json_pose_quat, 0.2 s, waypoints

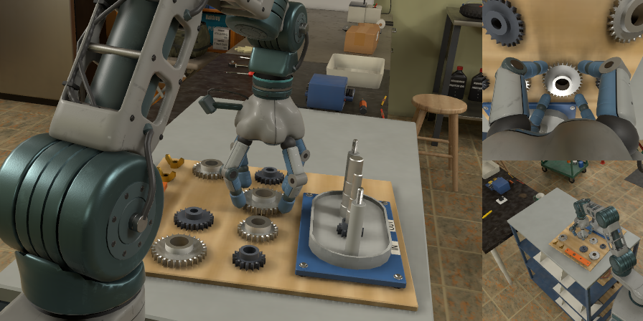R 617 -173 33, 0 0 -100, 68 -73 0, 78, tips 0 -48 158, 49 0 157, 0 49 157, -49 0 157. Base. Camera -221 -210 436, 92 8 -39, 11 -99 5
{"arm": {"position": [0.617, -0.173, 0.033], "rotation": [0.000, 0.930, 0.368, -0.001], "gripper": 0.078, "thumb": [0.000, -0.048, 0.158], "index": [0.049, 0.000, 0.157], "middle": [0.000, 0.049, 0.157], "ring": [-0.049, 0.000, 0.157]}, "base": [0.000, 0.000, 0.000]}

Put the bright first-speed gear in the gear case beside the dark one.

{"arm": {"position": [0.616, -0.174, 0.029], "rotation": [0.001, 0.930, 0.368, 0.000], "gripper": 0.060, "thumb": [0.000, -0.043, 0.158], "index": [0.044, 0.000, 0.157], "middle": [0.000, 0.044, 0.157], "ring": [-0.044, 0.000, 0.157]}}
